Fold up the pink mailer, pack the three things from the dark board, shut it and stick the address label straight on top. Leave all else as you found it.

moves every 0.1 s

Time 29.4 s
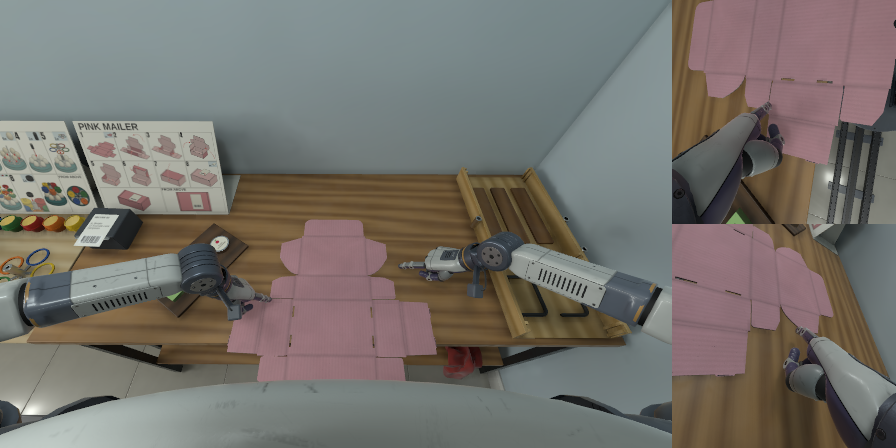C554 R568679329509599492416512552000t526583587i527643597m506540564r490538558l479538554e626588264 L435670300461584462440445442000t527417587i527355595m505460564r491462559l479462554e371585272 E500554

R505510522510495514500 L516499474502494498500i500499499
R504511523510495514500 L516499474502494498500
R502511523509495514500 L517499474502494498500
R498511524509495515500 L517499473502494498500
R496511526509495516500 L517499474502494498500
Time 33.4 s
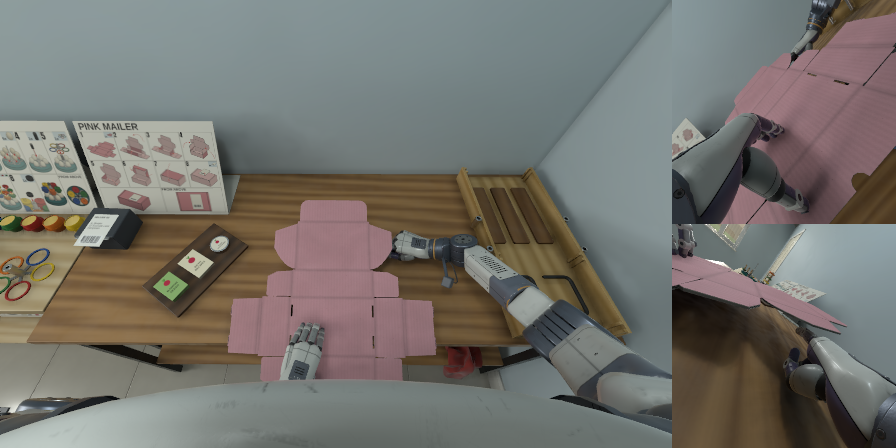C554 R538691354451586516418449527000t526583587i527643597m506540564r490538558l479538554e592618276 L483686285500592539468537413096t515511623i521398625m504396625r488395622l472397603e396623247 E500554

R492501501501499501500 L500498503487500500500
L500496504484500500500e495494514
R500500500 L500497504484500501500
R500500501 L500498504484500501500
Ri500500499 L500499505483500500500m500499500
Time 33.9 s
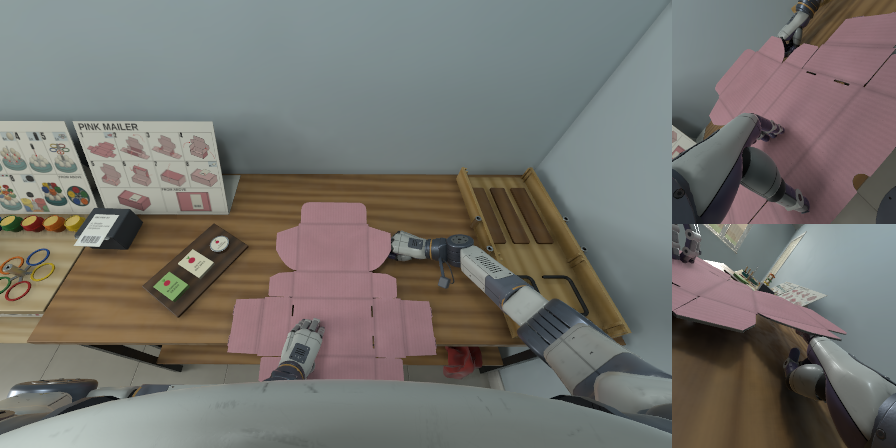C554 R537691355451586516418449526000t526583587i527643597m506540564r490538558l479538554e591618277 L484684286500599512468511406096t516511623i521398625m504396625r488395622l472397603e394621253 E500554

Ri500501498 L499501505482500500500t499500500
L499504504483500500500m500499501
Ri500503497 L499506502489500501500
L499506501494500501500
Ri500501499
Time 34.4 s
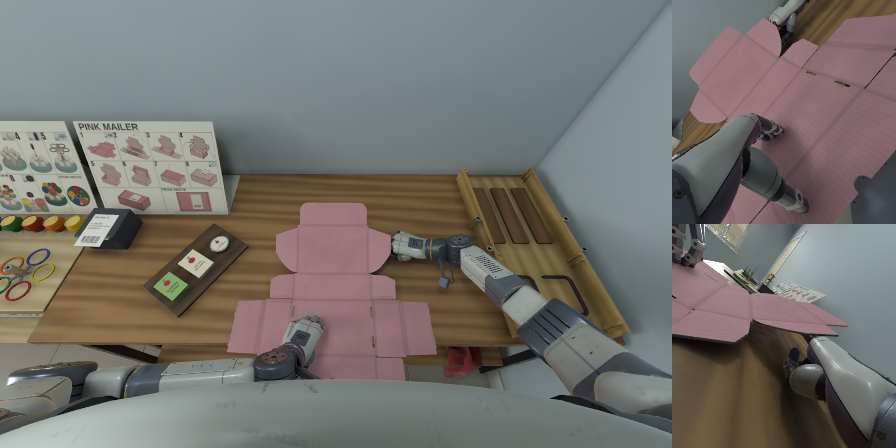C554 R537691355451586516418449526000t526583587i527645595m506540564r490538558l479538554e590618277 L484683287500600495468496405096t515511623i521398625m504397624r488395622l472397603e393619258 E500554

Ri500499501 Lm500497501
R500499498i500498503
R501496486500495500500i501497504e513497495 Lm501497502
R502492475500489500500 Lm501496502
R502487481499486498500i502501498
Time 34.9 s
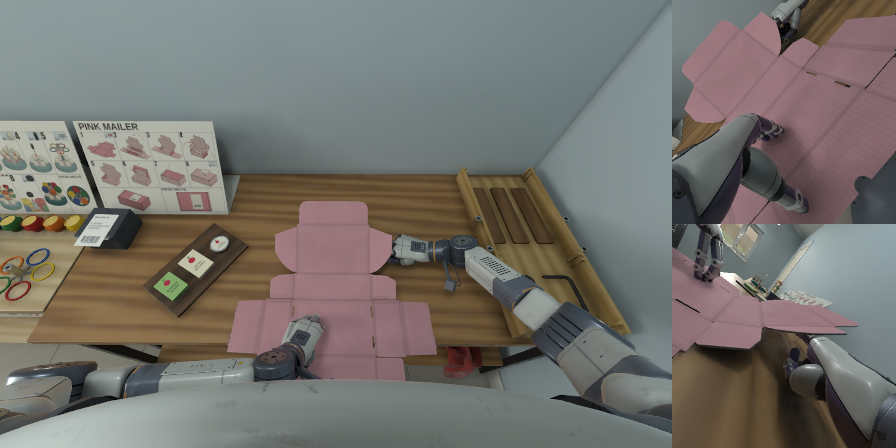C554 R538688348450586511416449518000t526583587i526641600m506540564r490538558l479538554e595617275 L484683287500600496468496405096t515511623i521398625m504398626r488395622l472397603e393619258 E500554

R501484492499484497500i503503495 Lm501495501
R500482500500483496500
R499482501500484495500i501504494
R493481499500484494500i500504495 Lm501494500
R487480496500484494500i498502498
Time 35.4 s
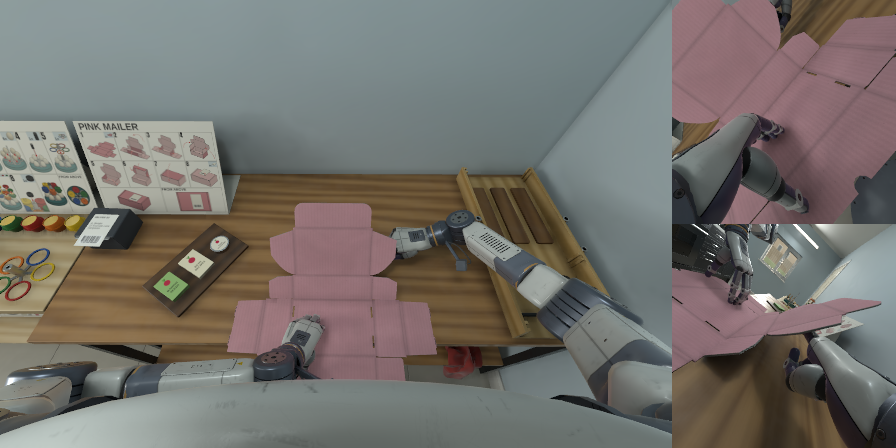C554 R536679346457590497410457492000t526583587i527646593m506540564r490538558l479538554e597610283 L484683287500600496468496405096t515511623i521398625m504397626r488395622l472397603e393619258 E500554

R481481493500486493500i498498503
R477482490501487492500i498497505 Lm501494500
R472482484502489491500i500497505e506488508
R467482479502491490500i502496504 Lm501493500
R464489474503494489500i506499500
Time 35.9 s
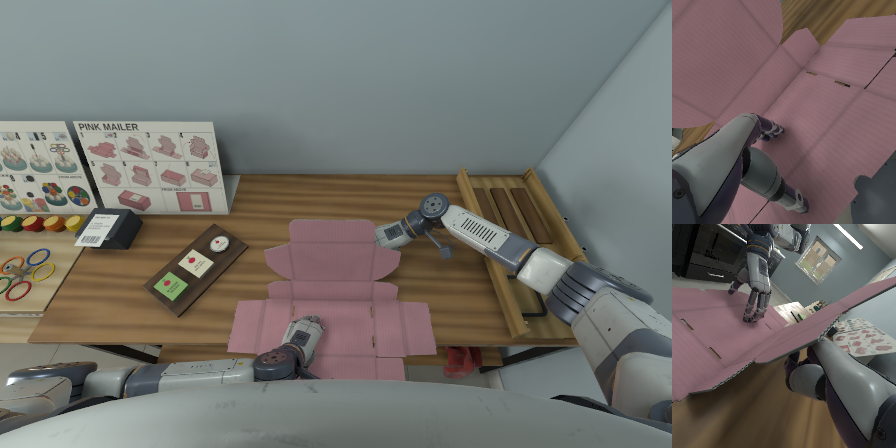C554 R522669338475596492407473473000t526583587i524639602m506540564r490538558l479538554e599605288 L484683287500600496468496405096t515511623i521398625m504397625r488395622l472397603e393619258 E500554

R464496472503497489500i509503496
R469501473503499490500i510505494 Lm501493500
R474504476504500490500i508506492 Lm501493500
R481509475504500488500i504504494
R487512476504500487500i498503496
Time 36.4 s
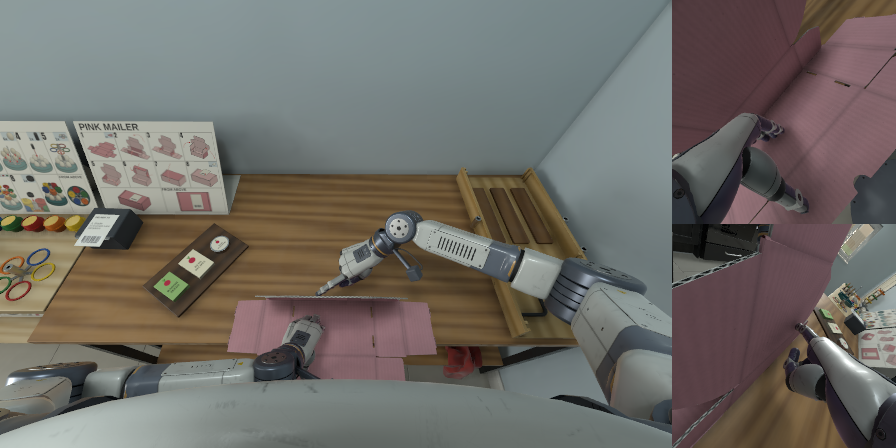C554 R509672324496600498404496471000t526583587i532647592m506540564r490538558l479538554e598604290 L484683287500600496468496405096t515511623i521398625m504396625r488395622l472397603e393619258 E500554

R498503495501500497500i492499501e500497503 Lm501492500
R508492518497499510500i490495506e505497500
R518490529496500514500i490493508
R524496528496500512500i496495506
R531500530497500511500i504496505
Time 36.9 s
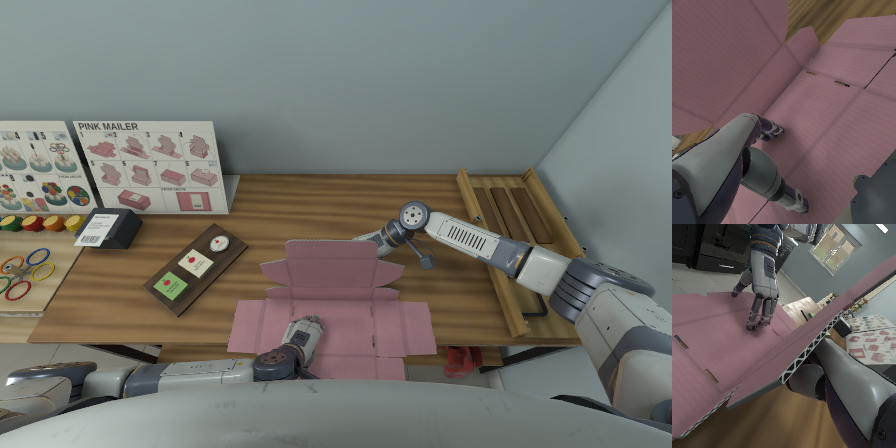C554 R516669333481598494406480472000t526583587i519640600m506540564r490538558l479538554e599603289 L484683287500600496468496405096t515511623i521398625m504396625r488395622l472397603e393619258 E500554

R537502533497500512500i509499502
R535508527497503511500i510502499
R531514520497507509500i510505494
R531520516498511508500i507505493
R532522515498513509500i500504495
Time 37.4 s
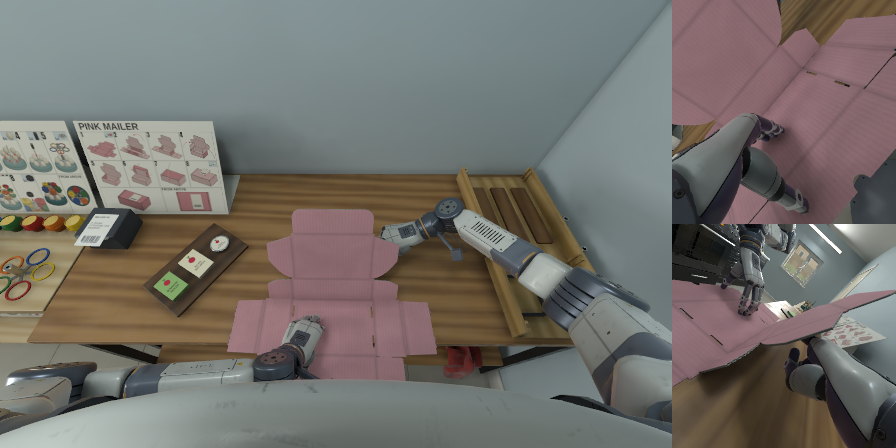C554 R534675344462592494409461484000t526583587i532642598m506540564r490538558l479538554e598607286 L484683287500600496468496405096t515511623i521398625m504396625r488395622l472397603e393619258 E500554

R523522511499514508500i496504495
R511519506500514506500i496504495
R504519504500515505500i498502498e500510486 Lm501492499
R502519503500516504500
R502513502500511503500
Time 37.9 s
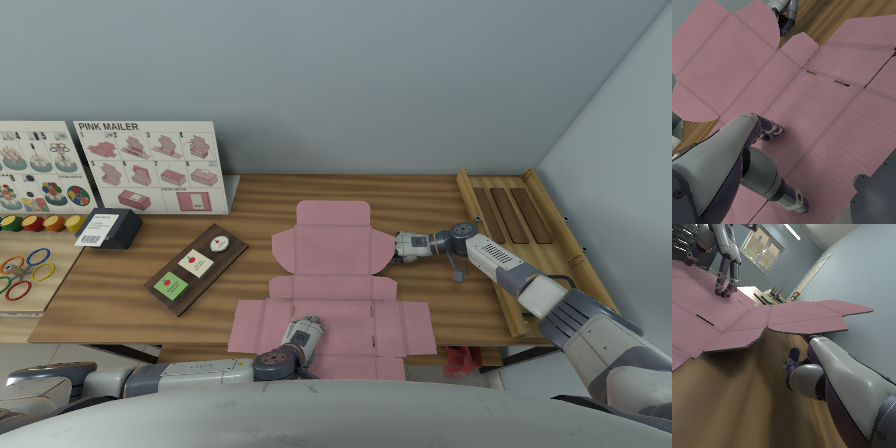C554 R538685347452588505413452509000t526583587i528646594m506540564r490538558l479538554e597613280 L484683287500600496468496405096t515511623i521398625m504395625r488395622l472397603e393619258 E500554

Ri499499502
R500501502
Ri499499501
Ri500502498 L499505501t500491501i500503500m500503501r500505500l500504502
L499493501497501501500t500485501i500510500m500512501r500511500l501509504e498496507
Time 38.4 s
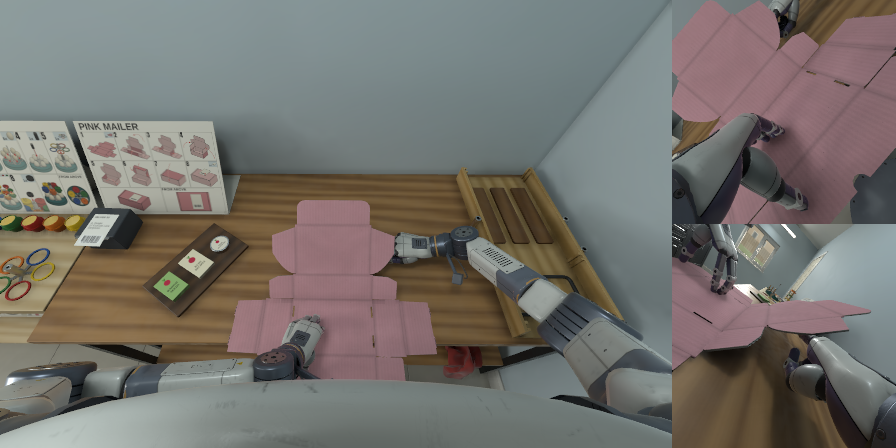C554 R538685347451587506413451510000t526583587i527645595m506540564r490538558l479538554e597614278 L484683286500600495468495405091t515505624i521401626m504396625r488399622l472400604e393619258 E500554

L496481502t500487500m500513500r500511500e494492509
Ri500499501 L490479504499502500500t500491500i500506499m500511500r500511500l500505503
Ri500498502 L481488506500502499500i500501499r500504500l500506503
Ri500498503 L468496512500504499500i500503500m500505500r500504500
L456499518501506499500i500504500r500503500
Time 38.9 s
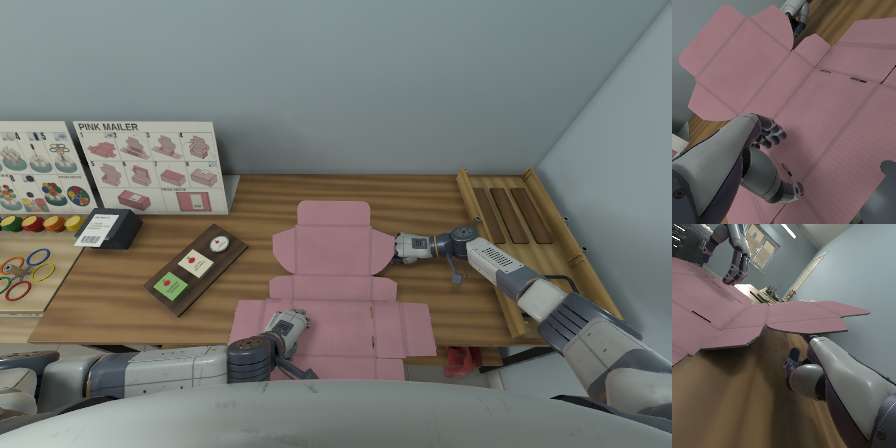C554 R538685347451587506413451510000t526583587i527644596m506540564r490538558l479538554e597614278 L473676290500600494463495407067t515493625i521410626m504412625r488411622l472410609e384611260 E500554

Ri500499501 L450500520501507499500t500498500i499500500m500500499
Ri500501499 L449500520501507498500t500494500i500501500m499500500e464453496
Ri500503496 L449500519501506498500t500499500m500501500e469454494
L451500518502506499500t500496500i500503500m500503500e476459492
L457501516502505499500t500503500i500502500m500501500
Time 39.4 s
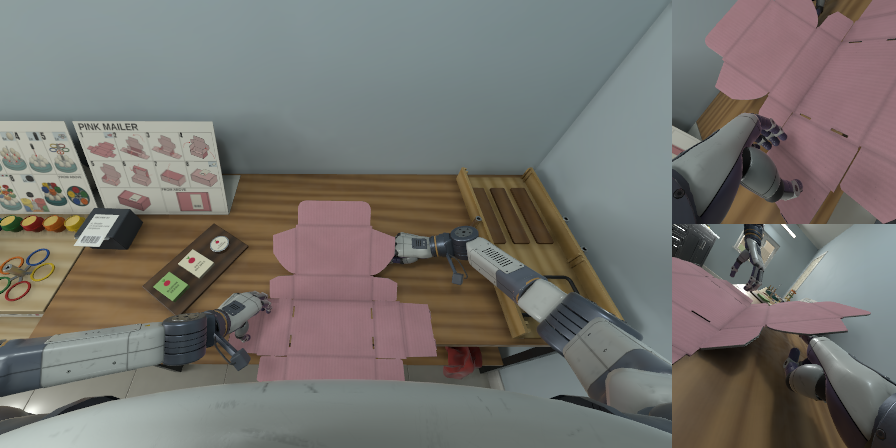C554 R538685347451587506413451510000t526583587i527645595m506540564r490538558l479538554e597614278 L446676301502600497452498413061t515489625i521413626m504414625r488413622l472411609e366588257 E500554

L466504513501504499500
L479511508500503499500
L491517504
L498522501
L500524500
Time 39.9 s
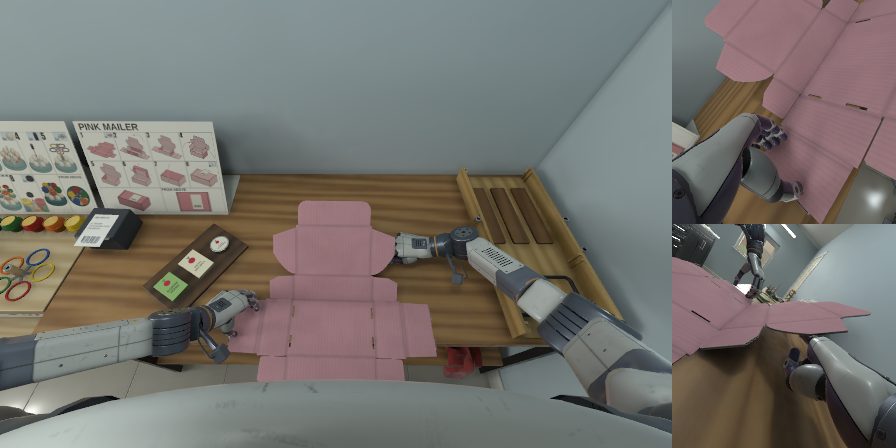C554 R538685347451587506413451510000t526583587i527645595m506540564r490538558l479538554e597614278 L439684304503600497448499414063t515492625i521414626m504414624r488413622l472411609e365584255 E500554

L500516500
L498512497
Li500498500m501498501
hold
R499499501500499499500 Lm501497502
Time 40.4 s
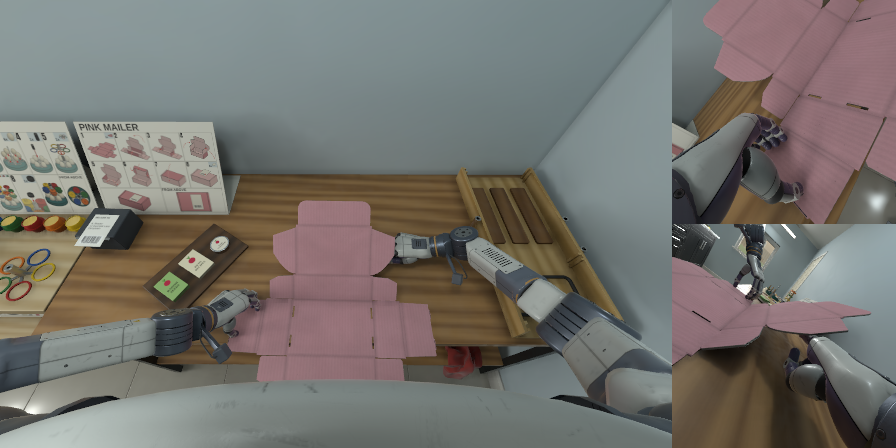C554 R538685347451587506413451510000t526583587i527645595m506540564r490538558l479538554e596614279 L439684305503600498448500414063t515493624i521415625m504415624r488413622l472411609e365586256 E500554

R500493500500494498500 Li500497500
R501486499500488496500i501503495 Lm501496502
R496482498500485495500
R490483497499486494500i501503495 Li501496500m501495502
R485484496500487494500i501503495
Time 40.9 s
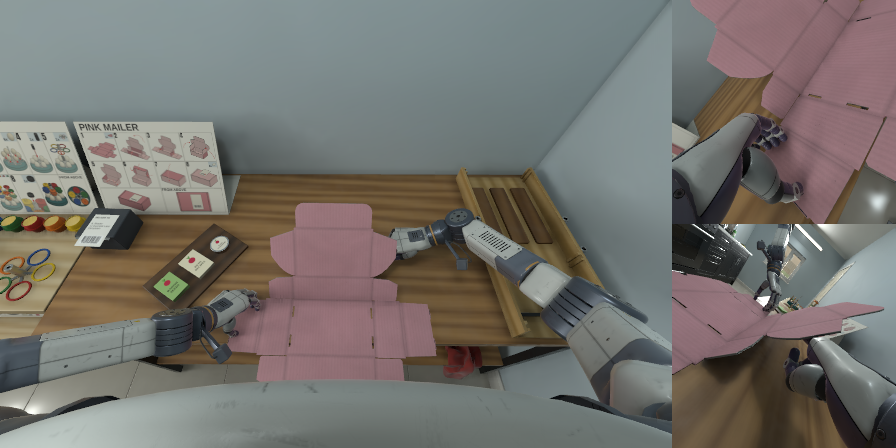C554 R536678345458591496410458490000t526583587i527646594m506540564r490538558l479538554e598609284 L439684305503600498448500414063t515493624i521414625m504415624r488413622l472411609e365586256 E500554

R482483494501488493500 Lt501500500
R474482488501489491500 Li500497500m501494503
R466481482501490490500e506488508
R465486479502493490500i501503495e505490507 Lt501499500i499499500m501493503
R468493478502496491500e503494504 Li499501500
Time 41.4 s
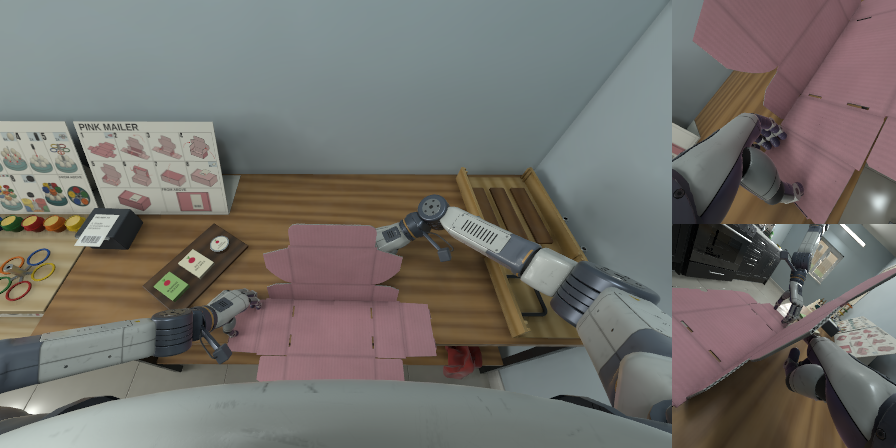C554 R522669336476597493407475474000t526583587i527646594m506540564r490538558l479538554e600604288 L439684305503600499448501414065t515494624i521411625m504416624r488413622l472411609e365586256 E500554

R467498475502498491500 Li500502500m500492503
R466500474503499490500i501503495 Li500502500m500491503
R473505475504500488500i502503495
R483509478504500488500 L498512497498500500500i500501500m501490503
R491512481503501488500i503503495 Lt500498501
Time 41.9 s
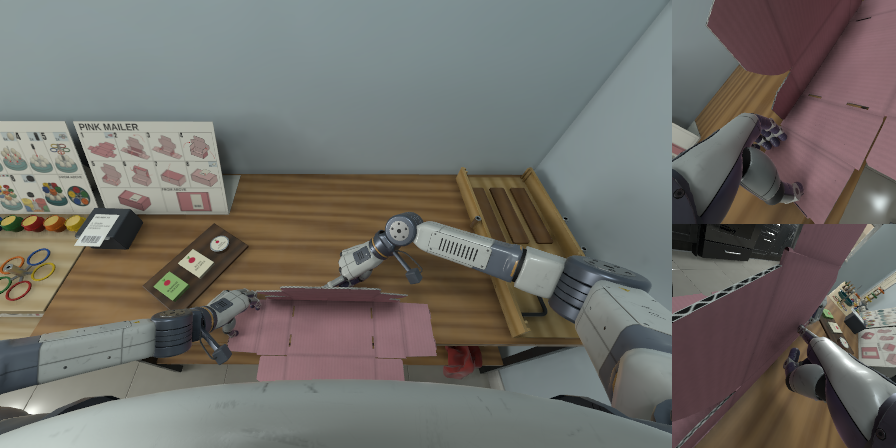C554 R509671323496600499404496472000t526583587i527647592m506540564r490538558l479538554e599603290 L439684305503600499448501414064t515493624i521413625m504415625r488413622l472411609e365586256 E500554

R495513482503503488500i504503495
R498515483503506487500i504503495 Lm500490503
R500514486503507487500i503503495 Lm500489503
R500510492502505491500i501501498
Ri499498503
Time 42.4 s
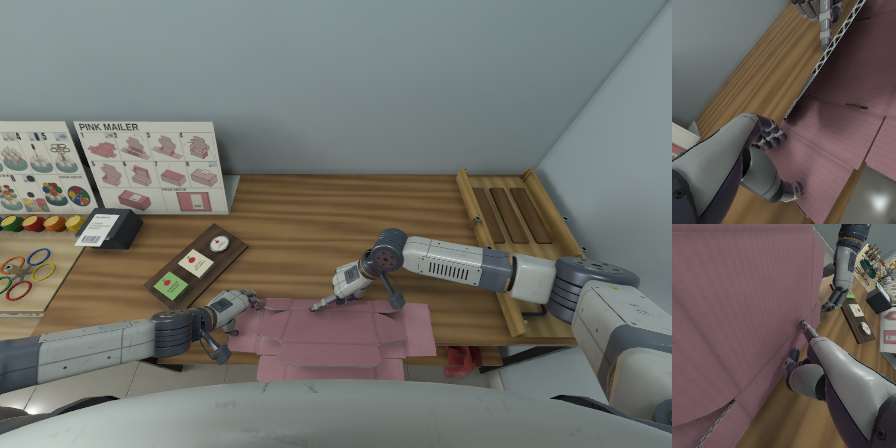C554 R509677316514599503403515482000t526583587i530652585m506540564r490538558l479538554e597604291 L439684305503600499448501414063t515492625i521413625m504415625r488413622l472411609e365586256 E500554

Ri496493511 Lm501488502
Ri495492511 Lt501500500
Ri496492511
Ri500491511
Ri504491510 Lm501487502
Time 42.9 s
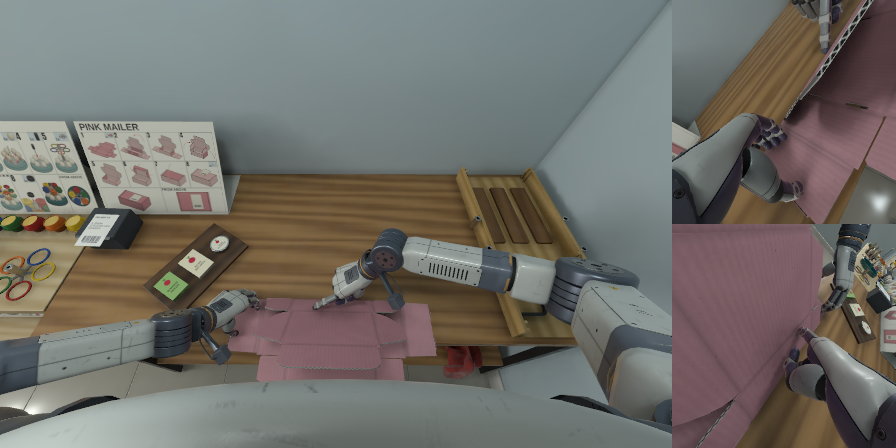C554 R509677316514599503403515482000t526583587i523644597m506540564r490538558l479538554e597604291 L438684305503600499448501414063t515492625i521413625m504414625r488413622l472411609e365586256 E500554

Ri507492509
Ri509495505 Lt500501500
Ri509498502
Ri510502496 Lm500487502
Ri508503495
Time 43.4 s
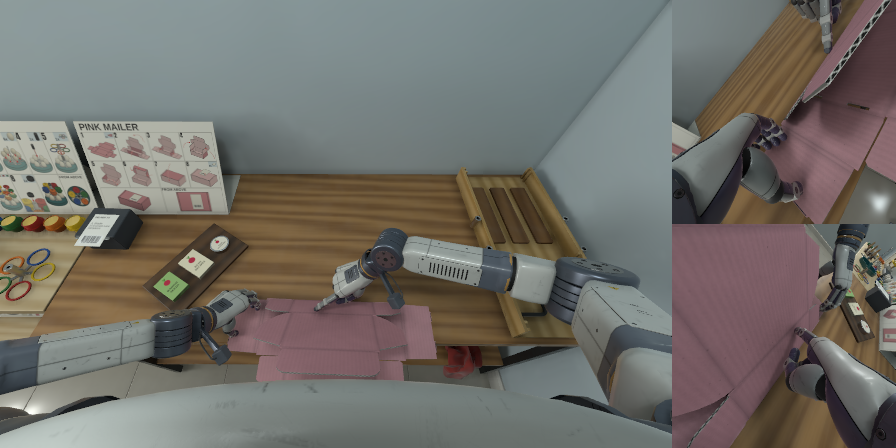C554 R509677317514599503403515483000t526583587i530643598m506540564r490538558l479538554e597604291 L439684305503600499448501414064t514492624i521413625m504414625r488413622l472411609e365586255 E500554

Ri505503495 Lt501501500
Ri501503496 Lm500486502
Ri497501498
Ri494499501 Lt502502500
Ri493497504
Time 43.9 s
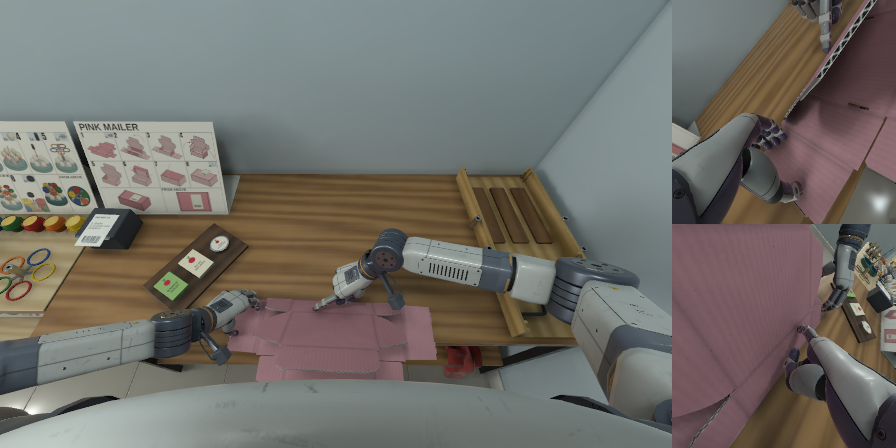C554 R510677316515599503403515482000t526583587i525645594m506540564r490538558l479538554e597604291 L438684305503600500448501414063t514492624i521413625m504414625r488413622l472411609e365586256 E500554

Ri494497505 Lm499486501
Ri499497505
Ri505495506
R499501503500499500500i509498503 Lt503503501
R499497506499498503500i510502497 Lm499486502
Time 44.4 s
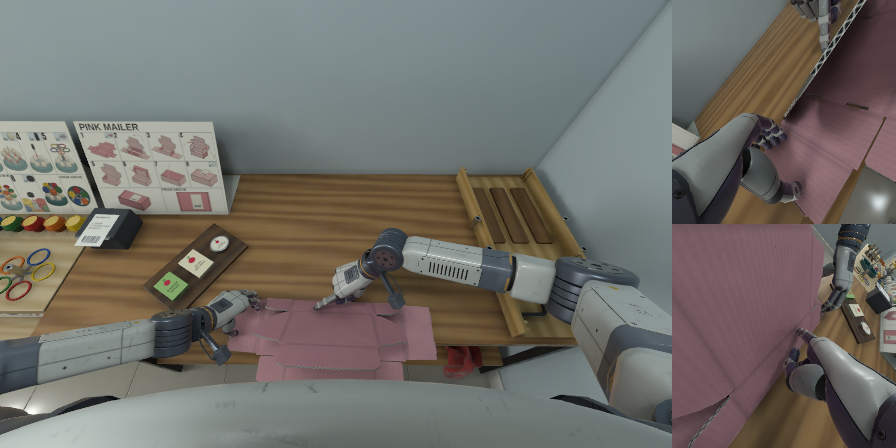C554 R509677317514599503403514481000t526583587i525643598m506540564r490538558l479538554e597604291 L439684305503600499448501415063t514492624i521413625m504413625r488413622l472411609e365586256 E500554

R499494509498496506500i510503496 Lt503504501
R499491512498495508500i508502495
R498491512498495509500i504503495
R499492513498496508500i498504495e502496502 Lt504504500
R501493513498496508500i492504495e502496502 Lt504505500
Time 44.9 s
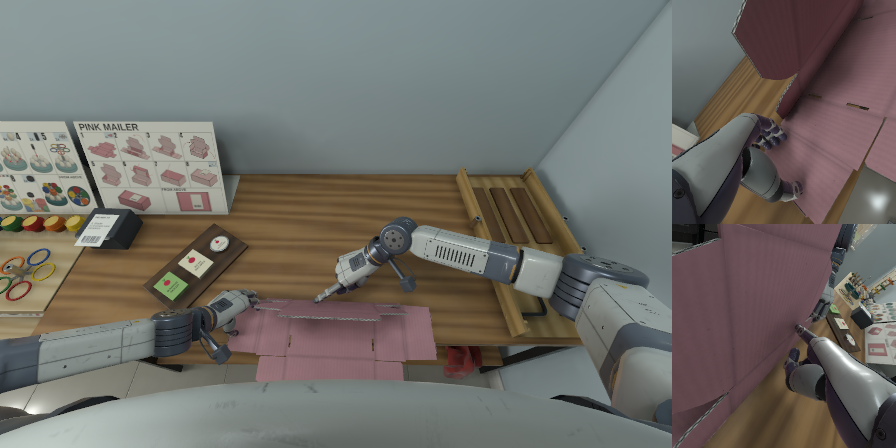C554 R509672322499600500404499474000t526583587i530647593m506540564r490538558l479538554e598602291 L439684305503600499448500415064t514492625i521413625m504413625r488413622l472411609e365586256 E500554

R503494514498497507500i491504495
R504495515498499507500i491503494
R504496515498500507500i495503495
R505497515498500506500i501499501
R506499515498500505500i509492510 Lt504506499
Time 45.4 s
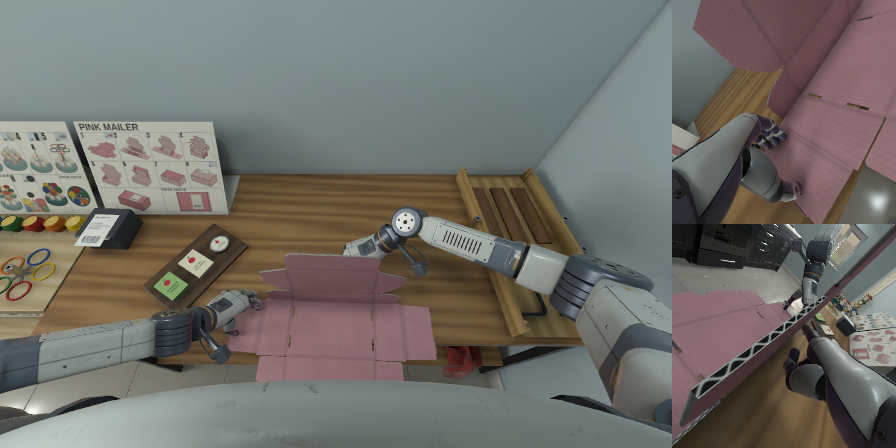C554 R511669329486599497405485472000t526583587i521649589m506540564r490538558l479538554e599602291 L439684305503600499448500415064t514492625i521413625m504413625r488413622l472411609e365586256 E500554

R505500515498500505500i509491511 Lt505506499
R505501514498500505500i505495506
R506501515498500505500i500500501
R508502516498500505500 L498512499
R511504517498500505500i499501499 Lt502502501
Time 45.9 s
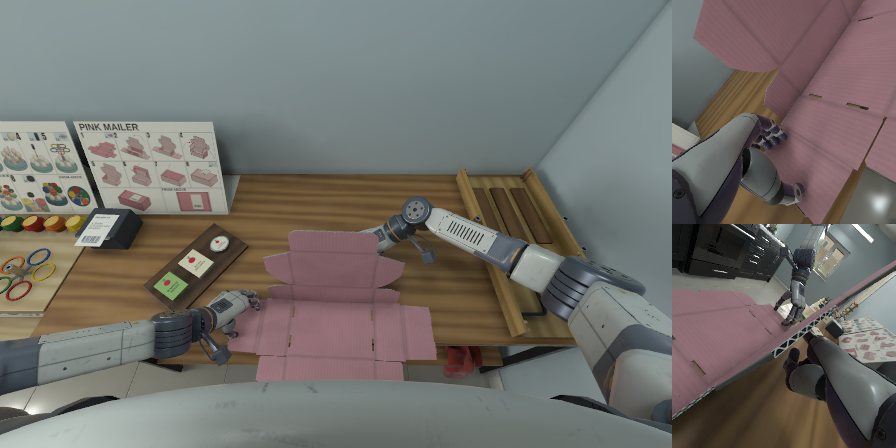C554 R515669336476597493407475473000t526583587i527643597m506540564r490538558l479538554e597604291 L439684305503600500448501415067t516495624i521413625m504413625r488413622l472411609e365586255 E500554

R517507516 Lm500486503
R524510514 Lt502501501
R532514512500501498500e506497498 Lt501501500
R538516509501501497500e510495497 Lt500501500m500492502
R542518507502501495500 Lt499495500i500503500m500499500
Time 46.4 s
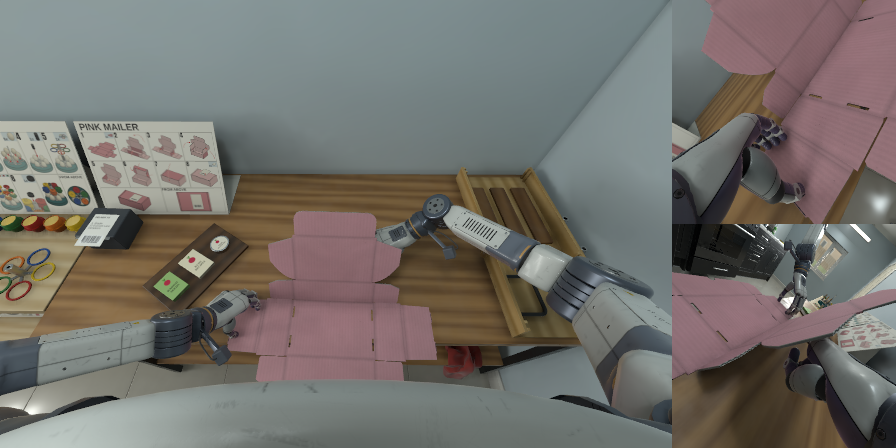C554 R531675342477597494406476474000t526583587i527643597m506540564r490538558l479538554e598603290 L439684305503600500448501414066t516495624i521413625m504414625r488413622l472411609e365586255 E500554

R544519506501502494500 Lt499494500m500501500
R546520505501502493500 Lm500501500
R542518504502501493500
R526511502 Lt499495500
R508504501 Li500499500m500500501
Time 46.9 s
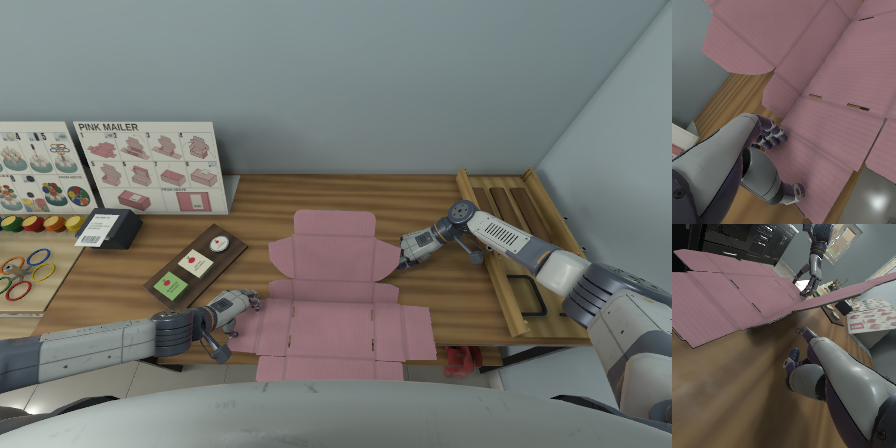C554 R551683343486599497404486476000t526583587i527643597m506540564r490538558l479538554e603602286 L439684305503600499448500414066t516496624i521416625m504414624r488413622l472411609e365586256 E500554

Lt499496500
hold
hold
R499501502 Lt499497500
R510500498500503499500 L498505498t499490500i500504500m500504501r500508500l500508500
R530498491500507497500e526489483 L498492498t500478499i500509500m500507501
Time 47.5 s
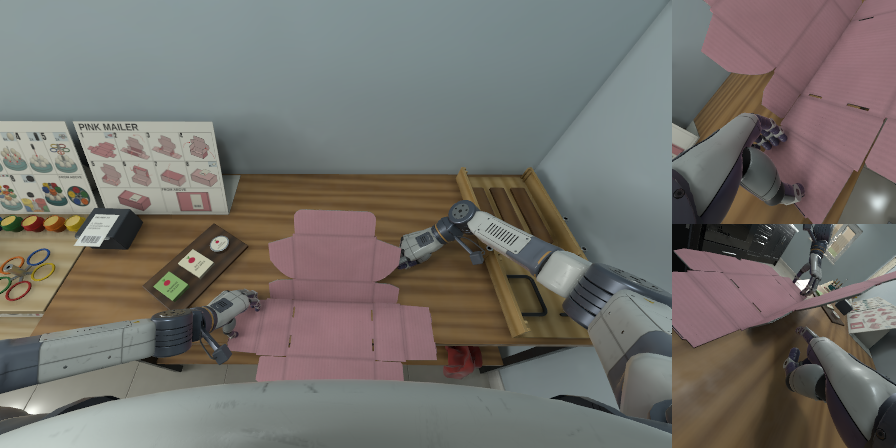C554 R552683342487599497404486477000t526583587i527643597m506540564r490538558l479538554e604602285 L439684305503600498448500414063t515493624i521416625m504413624r488415622l473414610e365586255 E500554

R544496484500510496500 L501484499499502501500t501469496i500516499m500511500
R546495481501511496500 L507482499500504501500t502470493i500517497m500512498r500506500l500505500
R538497480501510497500 L513488498500507500500t502477493i500516497m500513498r500507500l500507500
R522499484500507499500 L512495500500507500500t499514504i500497501m500503501l500505500
R507501492 L507499501i500492503m500499502l500503500
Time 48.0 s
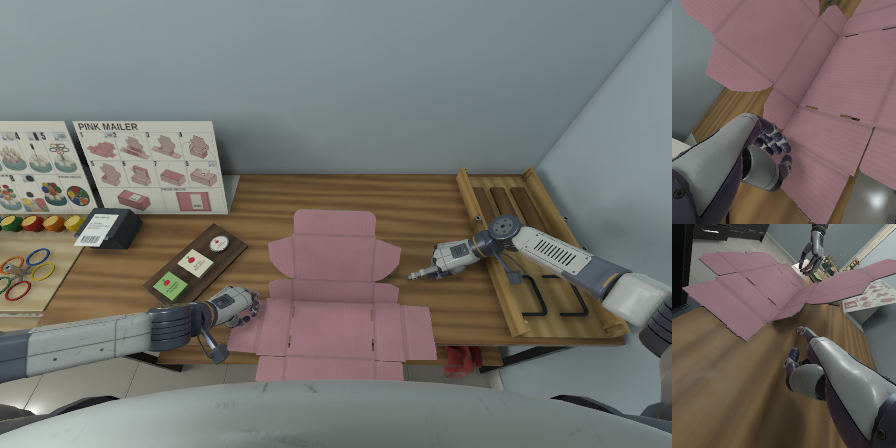C554 R572681333492600500400492494000t526583587i527643597m506540564r490538558l479538554e619595272 L442677304502600498441499419011t517459619i521436623m504430624r488427622l472425609e364583257 E500554

R500501499 Lt498519505
L500501500
hold
hold
R502500497500501500500 L503499500500502500500
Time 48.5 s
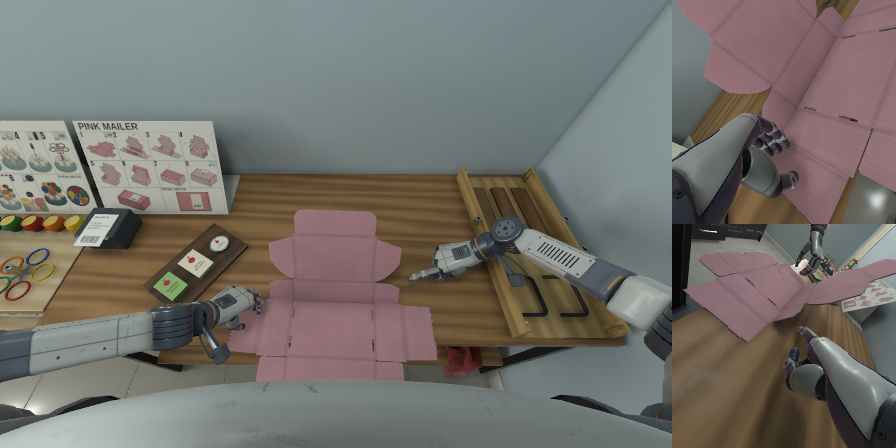C554 R572681332492600500400492494000t526583587i527643597m506540564r490538558l479538554e620595271 L443677304502600498441499419035t515478624i521428626m504428625r488427622l472426609e364583257 E500554

R504500493500502500500 L507500500500504500500
R504501480500504500500 L514500500500508500500
R502503464500506501500 L520500499500511501500
R500503453501508502500 L523499499500513501500
R498503449501509503500 L524500498500514501500
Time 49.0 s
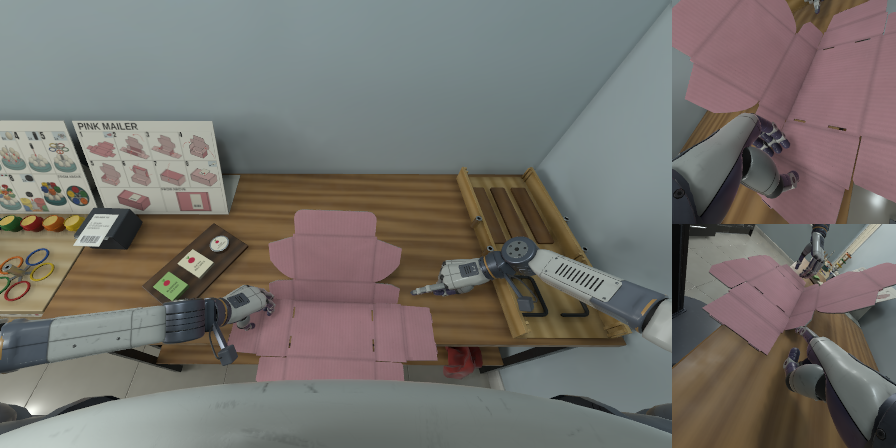C554 R573682318491600501400491503000t526583587i527643597m506540564r490538558l479538554e627590259 L451677303501600497429499430035t515478624i521428626m504428625r488427622l472426609e367585263 E500554

R497503447500509503500 L524500499500514501500
R497504447500509502500e515478471 L524500499500514500500
R497503447500508502500e513477475 L523500500500514500500
R497503447500508503500e510480475 L523500500500514501500
R497503447500509503500e508481475 L524500499501514501500
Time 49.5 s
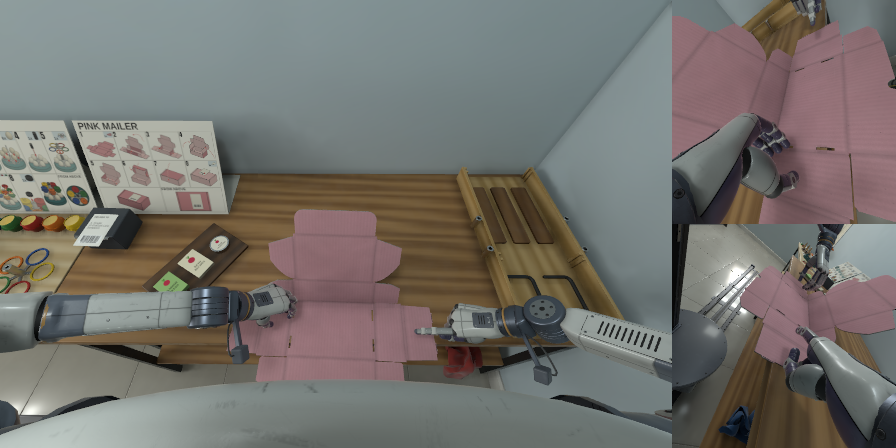C554 R572683290487599503403487519000t526583587i527643597m506540564r490538558l479538554e635579243 L464677303499600498413498451035t515478624i521428626m504428625r488427622l472426609e373587275 E500554

R498504447501509503500 L524500499501514500500
R496505451501508503500 L522500499500513500500
R494506458501507503500 L519500499500511501500
R492508463501506503500 L518500499500510501500
R488512462501506505500 L519500499500510500500
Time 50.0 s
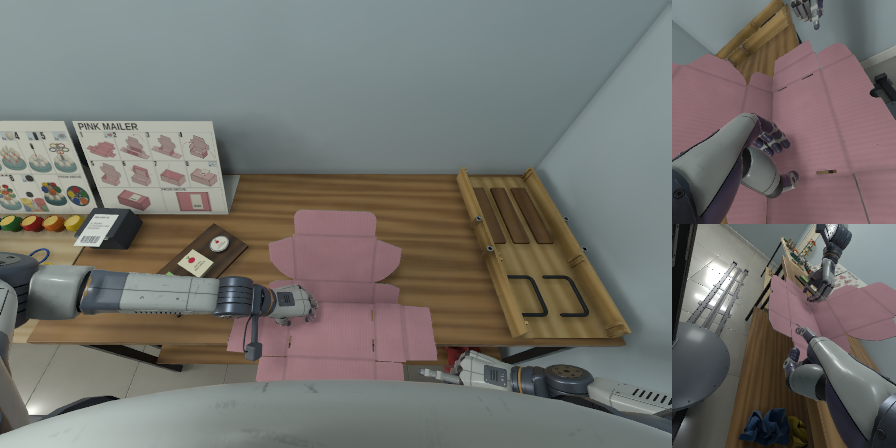C554 R568686266482598507408481533000t526583587i527643597m506540564r490538558l479538554e635576229 L475677302497600499404497472035t515478624i521428626m504428625r488427622l472426609e382588287 E500554

R483516462502507507500e483522449 L520500499500511500500e520495527
R480519462503508508500e473527438 L519501499500511500500e521494527
R478520463504509507500e464528435 L517504499500509500500e520497521
R478520471503507506500e461527446 L512508499500507501500e517501514
R480519484502504505500e466525466 L506513500500504500500
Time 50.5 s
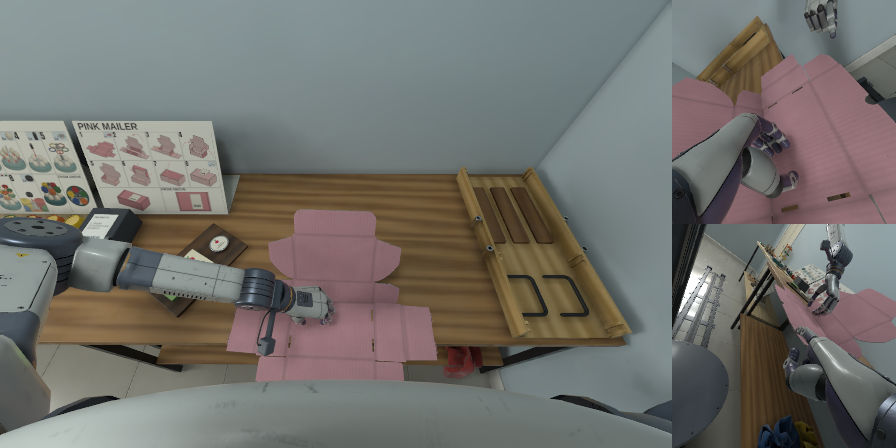C554 R557696248472595516416468544000t526583587i527643597m506540564r490538558l479538554e620589199 L484678302496600500401496489035t515478624i521428626m504428625r488427622l472426609e392586299 E500554

R478523499502503504500e468530482 L502517501500502500500
R473529509501502503500e464537489 L501519501
R476524510501501502500e469531494 L501515500
R488511505e485514498
Li500495501
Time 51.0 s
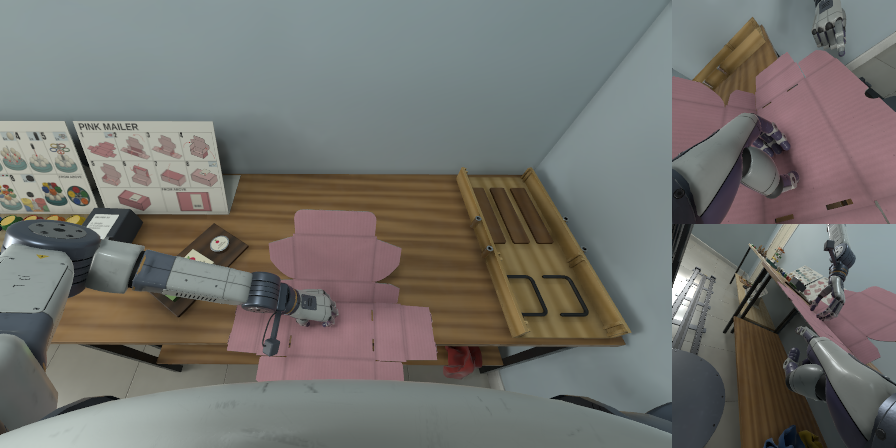C554 R547707250467593519420462546000t526583587i527643597m506540564r490538558l479538554e605604194 L486684303498600500400498491032t515478624i521432624m504429625r488427622l472426609e395589300 E500554

R501500501499500500500 Li500494501
hold
Li500493502m500497501
Re495501495 Li500492502m500497502
Re486503488
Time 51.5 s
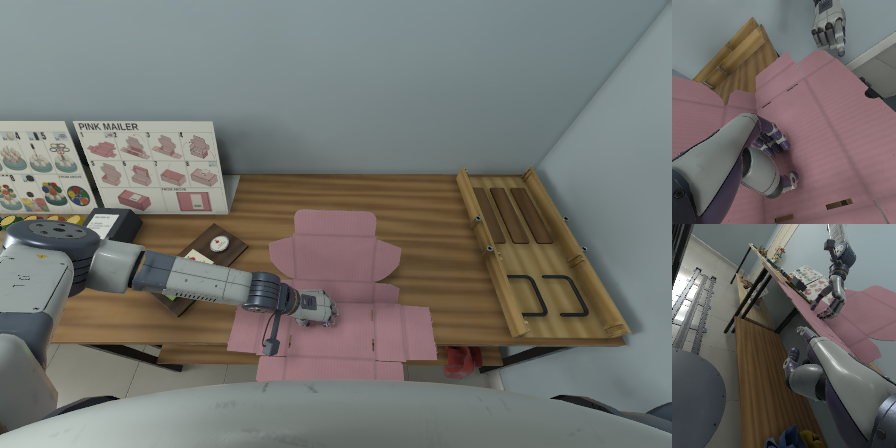C554 R547707250467593519420462546000t526583587i527643597m506540564r490538558l479538554e604604193 L486684302498600500400498491032t515478624i521432624m504429624r488427622l472426609e395589300 E500554

Re480505484 Li501491502
Re477505483 Li501490502m501497502
Re474506484 Li501489502m501496502
R500500501e472506485
R496500504e473508489 Li500488502m500496502
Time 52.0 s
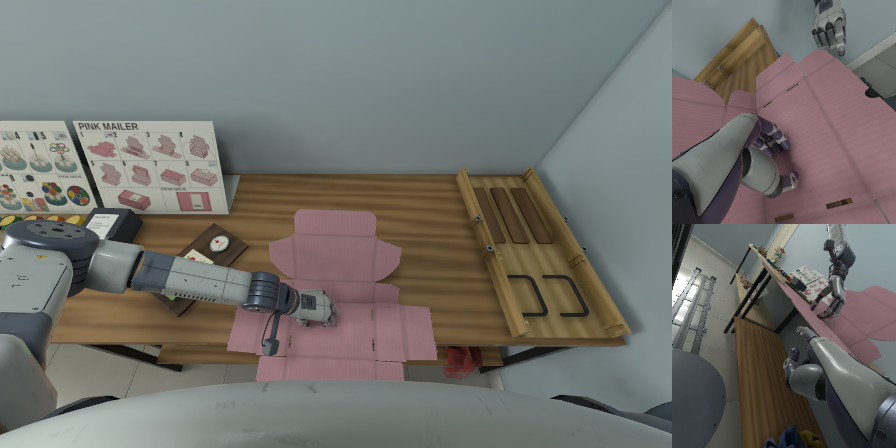C554 R547706250467593519420462546000t526583587i527643597m506540564r490538558l479538554e591607185 L486684303498600500400498491032t515478624i521431624m504429625r488427622l472426609e395589300 E500554

R482500512e481510498 L497510499
R469499521e490512507 Li500487502
R465499525 Li500486502
R470497521 Lm500496502
R483490512499500498500 Li500485502
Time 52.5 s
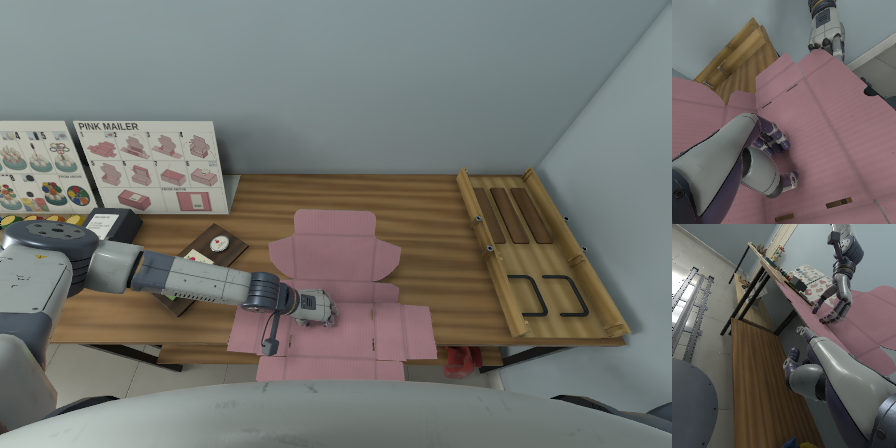C554 R533706258468593518419463546000t526583587i527643597m506540564r490537558l479538554e585613187 L486684303498600501400498491033t515478624i521431625m504429625r488427622l472426609e394589300 E500554

R492480506497501495500
R495471504495501492500r500501501 Li501484502
R494465504493501491500i497502498l499500500e527482499
R495465508493501490500i496504495e510488494 Li501483502m500495502
R497467512493501489500i495506493l499499501e491496490
